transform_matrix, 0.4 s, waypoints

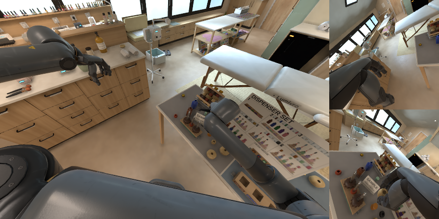R 493 -171 1076, 0 0 -100, 96 -27 0, 21, tips 17 28 123, 25 64 125, 6 65 125, -14 59 121. L 520 391 1244, 0 0 -100, -100 8 0, 62, tips 16 -7 124, 27 -86 125, 6 -86 124, -16 -86 121. Base. Camera 124 13 1579, 60 10 -79, 17 -99 0
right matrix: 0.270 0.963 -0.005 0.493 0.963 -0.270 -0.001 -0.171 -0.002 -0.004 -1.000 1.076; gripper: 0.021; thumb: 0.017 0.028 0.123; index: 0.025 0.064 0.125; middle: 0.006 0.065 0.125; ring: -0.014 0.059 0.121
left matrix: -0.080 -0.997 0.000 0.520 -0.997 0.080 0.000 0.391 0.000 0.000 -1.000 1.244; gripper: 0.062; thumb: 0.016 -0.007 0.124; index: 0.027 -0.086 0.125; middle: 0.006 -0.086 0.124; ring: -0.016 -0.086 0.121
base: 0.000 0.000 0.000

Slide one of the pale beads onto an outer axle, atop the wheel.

right matrix: 0.227 0.974 0.002 0.497 0.974 -0.227 0.008 -0.154 0.009 0.000 -1.000 1.063; gripper: 0.006; thumb: 0.018 0.037 0.121; index: 0.024 0.058 0.123; middle: 0.006 0.062 0.124
left matrix: -0.081 -0.997 0.000 0.519 -0.997 0.081 0.000 0.391 0.000 0.000 -1.000 1.244; gripper: 0.063; middle: 0.006 -0.087 0.124
